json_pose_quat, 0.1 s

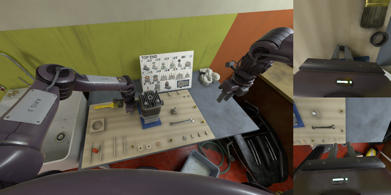R 481 -361 1052, 0 0 -100, 30 -95 0, 30. L 532 131 804, 0 0 -100, 100 8 0, 16. Base. Head 3 52. Camera 131 2 1493, 61 3 -79, 5 -100 0
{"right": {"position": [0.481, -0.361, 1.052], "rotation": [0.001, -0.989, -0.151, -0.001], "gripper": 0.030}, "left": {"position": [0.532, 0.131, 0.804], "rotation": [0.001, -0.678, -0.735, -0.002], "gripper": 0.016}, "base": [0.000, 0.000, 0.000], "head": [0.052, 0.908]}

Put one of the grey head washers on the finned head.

{"right": {"position": [0.482, -0.361, 1.052]}, "left": {"position": [0.533, 0.133, 0.821], "rotation": [0.001, -0.677, -0.736, -0.004], "gripper": 0.000}, "head": [0.051, 0.908]}
